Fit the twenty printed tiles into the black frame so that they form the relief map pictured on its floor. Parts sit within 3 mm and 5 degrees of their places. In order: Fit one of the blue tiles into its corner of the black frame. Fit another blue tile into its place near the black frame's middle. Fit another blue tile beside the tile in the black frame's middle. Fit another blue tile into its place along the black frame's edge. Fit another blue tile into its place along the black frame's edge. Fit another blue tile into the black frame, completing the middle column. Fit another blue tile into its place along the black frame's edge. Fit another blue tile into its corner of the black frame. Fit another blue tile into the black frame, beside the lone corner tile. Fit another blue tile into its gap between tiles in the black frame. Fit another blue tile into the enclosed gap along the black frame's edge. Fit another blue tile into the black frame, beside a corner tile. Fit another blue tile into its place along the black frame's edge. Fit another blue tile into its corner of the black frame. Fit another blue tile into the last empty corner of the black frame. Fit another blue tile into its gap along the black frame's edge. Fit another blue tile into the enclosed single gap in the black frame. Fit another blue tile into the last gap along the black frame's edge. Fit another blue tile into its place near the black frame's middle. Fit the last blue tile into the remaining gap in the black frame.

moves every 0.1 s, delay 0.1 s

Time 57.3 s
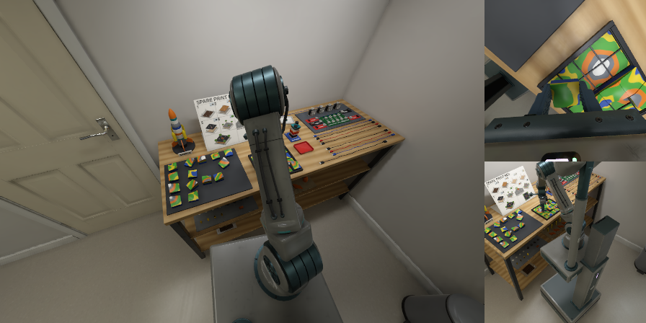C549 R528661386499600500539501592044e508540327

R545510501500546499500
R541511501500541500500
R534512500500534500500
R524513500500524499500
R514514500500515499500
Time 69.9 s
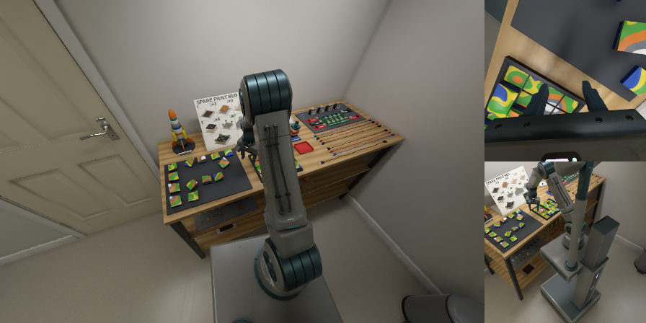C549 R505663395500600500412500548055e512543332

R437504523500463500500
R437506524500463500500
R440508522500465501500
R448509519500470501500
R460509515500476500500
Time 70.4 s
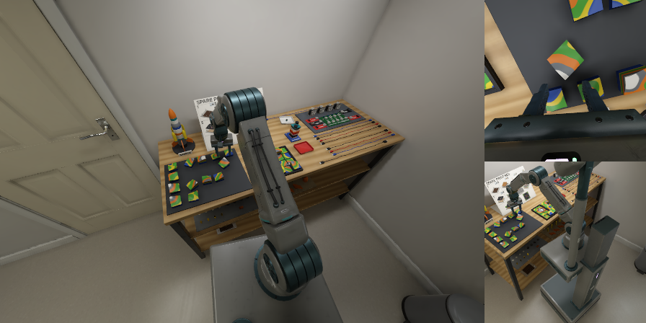C549 R472666407500600499402500482055e501556340

R473508510501484500500
R485505505501491501500
R494502502500496501500
R499500501500499500500
hold
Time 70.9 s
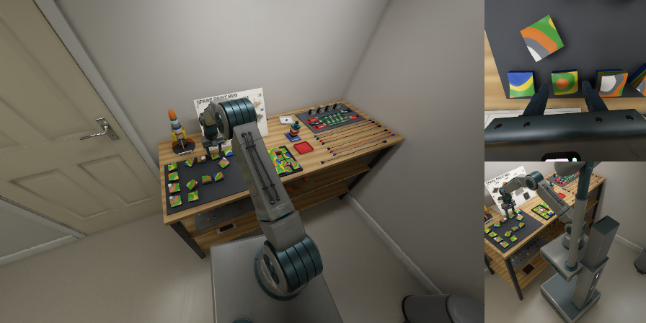C549 R461669411500600500408500460055e496565345

hold
R501501500
R500503500
R500505499
R500506499
R500506500
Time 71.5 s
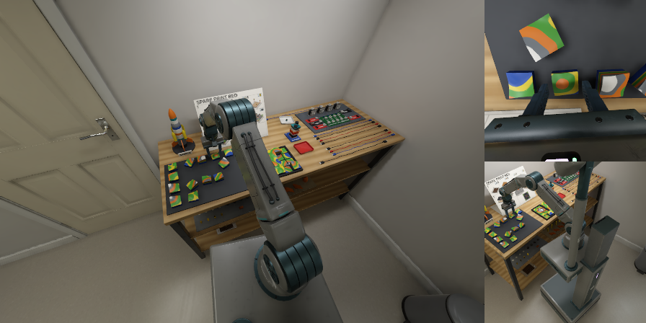C549 R461670411500600500408500461055e496565345

R500506500
R500505500500501500500
R500505500
R500505500
R500504500
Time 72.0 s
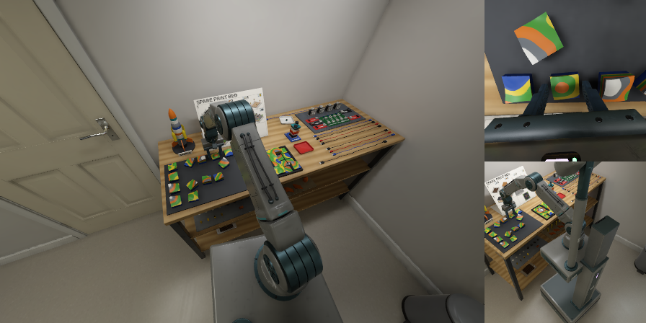C549 R461673411500600500408500461055e495567346

hold
hold
R500500500500500500460
R500500500500500500460
R500500500500500500460
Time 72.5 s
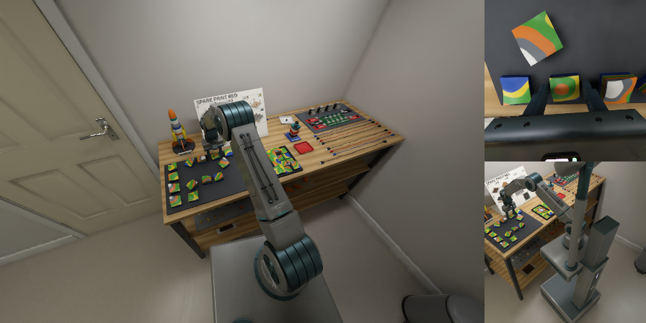C549 R461674411500600500408500461051e495567346

R501500500500500500490
R500500500500500500490
R500494500500500500490
R500485500
R504477498500498500500
R509475495500494500500
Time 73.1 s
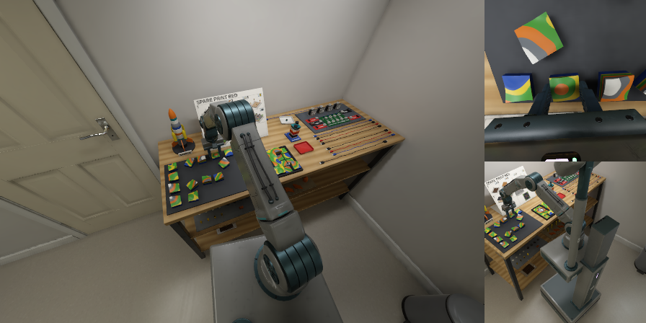C549 R461671411500600500408500461044e495566346

R520477490500488500500
R530481486499482500500
R541487480499475500500
R549494476499469500500
R553500474500466501500
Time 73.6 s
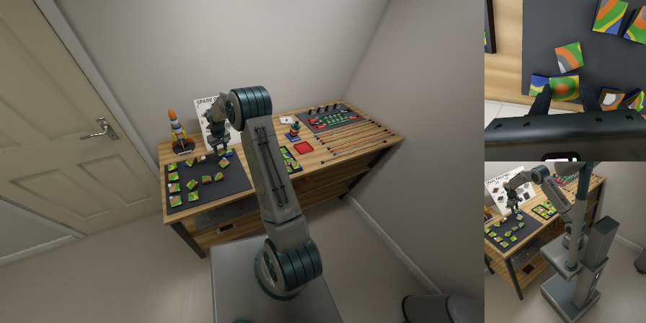C549 R474661405500600500422500438044e506553340

R554505473500466501500
R553508473499466500500
R553511473499466500500
R553513474500466500500
R554514474500466500500
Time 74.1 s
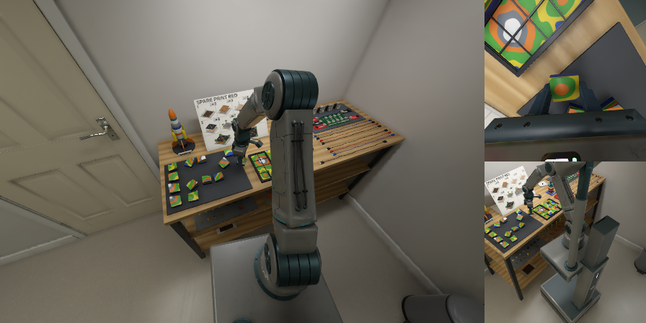C549 R500663392499600500469500405044e527543334

R548514476500469500500
R540513479500474500500
R530510485500481500500
R519506491500488500500
R510503496500494500500
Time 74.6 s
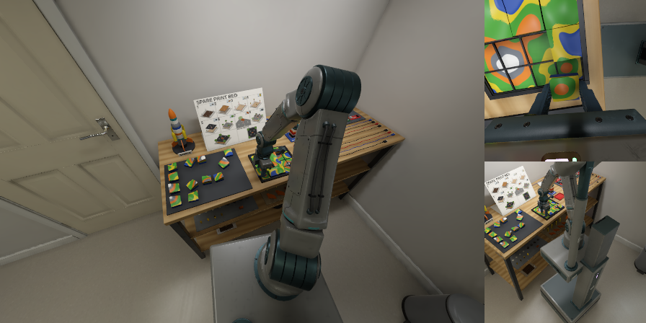C549 R525670379499600500524500403044e543541330

hold
hold
R499500500
hold
R501500500
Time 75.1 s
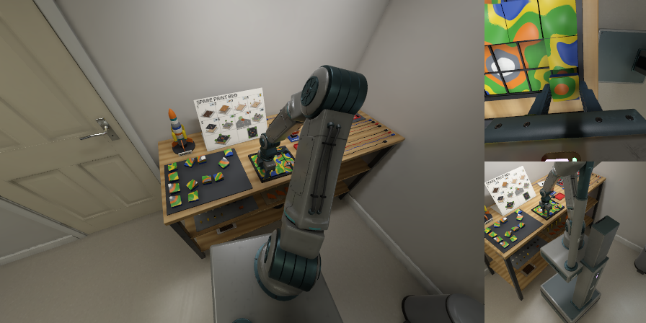C549 R528671377499600500531500405044e545541330

R503500501500499499500
R505501501
R505501501
R504503501
R502504500
